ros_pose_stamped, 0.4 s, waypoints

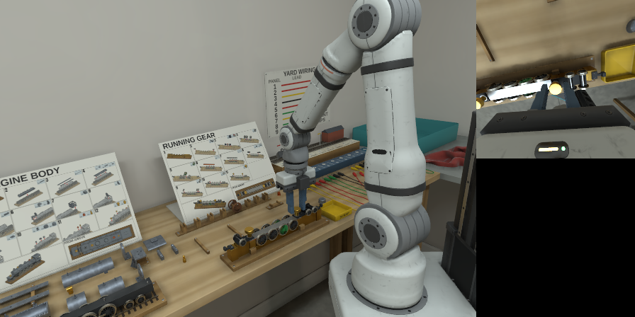R 238 -250 944, 0 0 -100, -85 -53 0, 31. Base. Camera 289 590 1403, 13 -94 -33, -99 -11 -9
pose: {position: {x: 0.2382, y: -0.2503, z: 0.9435}, orientation: {x: -0.873, y: 0.487, z: 0.000, w: 0.000}}
gripper: {position: 0.0308}
base: {forward: 0.0000, left: 0.0000, turn_left: 0.000}

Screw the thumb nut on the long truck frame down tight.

pose: {position: {x: 0.2384, y: -0.2503, z: 0.9440}, orientation: {x: -0.999, y: 0.038, z: 0.000, w: 0.000}}
base: {forward: 0.0009, left: 0.0000, turn_left: 0.000}
